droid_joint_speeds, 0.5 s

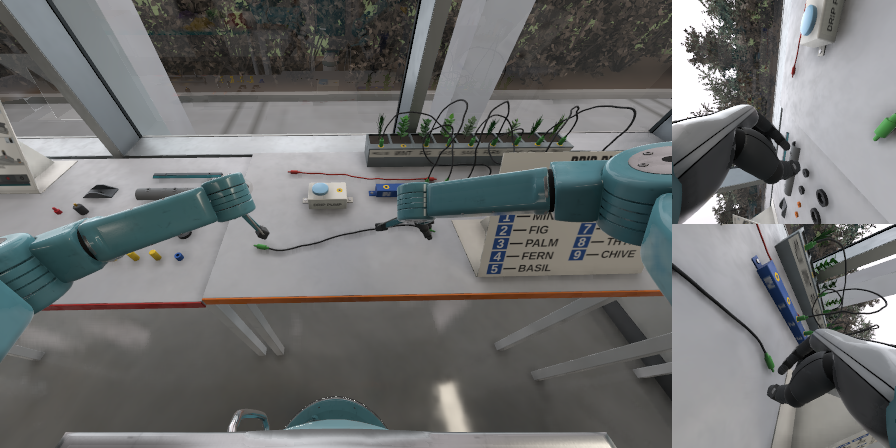R joints 94 28 -117 93 44 -84 85, 547 -248 54, -12 -44 -89, 97 -25 -1, 11, tips 15 28 125, 15 65 125, 6 44 75. L joints 67 40 -74 106 13 -92 38, 565 265 121, 14 61 -78, -98 17 -4, 10, tips 15 -29 124, 16 -65 125, 6 -44 74. Torso joints 303. Base. Head 0 50. Camera 147 0 554, 64 0 -77, 0 -100 0

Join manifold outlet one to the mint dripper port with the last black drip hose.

[-0.18, -0.59, -0.08, -1.06, 0.15, -0.26, -0.31, 0.88, 0.000, 0.000, 0.000, 0.000, 0.000, 0.000, 0.000, 0.000, 0.000, -0.20, -0.32, -0.34, -0.02, -0.47, -0.22, 0.25, 0.90, 0.000, 0.000, 0.000, 0.000, 0.000, 0.000, 0.000, 0.000, 0.000, 0.000, 0.000, 0.000, 0.000, 0.00, 0.00]
